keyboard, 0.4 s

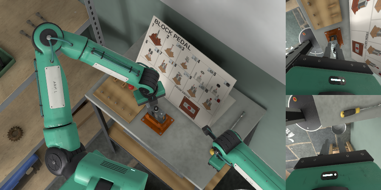R 163 1653 453, -1 100 0, 65 1 76, 29. L -87 1712 710, 0 100 0, 93 0 38, 16. Base. Camera 1857, -6 91 40, 100 7 0

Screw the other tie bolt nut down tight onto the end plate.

L> f7 q2
